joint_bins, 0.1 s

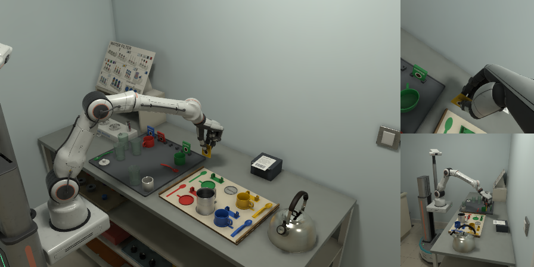R joints 22 25 85 9 43 -44, 737 -194 142, 0 1 -100, 100 -3 0, 3, tips 21 53 176, 34 77 178, 9 79 177, -14 61 80, -31 60 72. Torso joints 459. Base. Camera -514 -1250 1113, 66 58 -48, 66 -75 -1

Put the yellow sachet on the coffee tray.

138 133 122 133 134 114 0 128 128 128 128 128 128 128 128 128 128 128 128 128 128 128 128 128 128 128
